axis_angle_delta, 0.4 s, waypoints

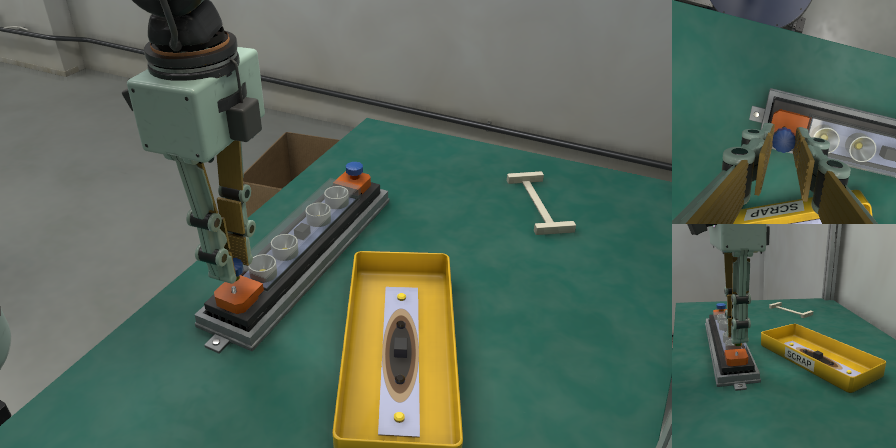R 212 -486 114, 0 0 -100, 100 8 0, 25. Camera -242 -914 578, 70 42 -57, 49 -87 -4

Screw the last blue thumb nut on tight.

position: 0.1 0.3 -0.2; rotation: 0.87 -0.45 0.21 0.6; gripper: 2.0
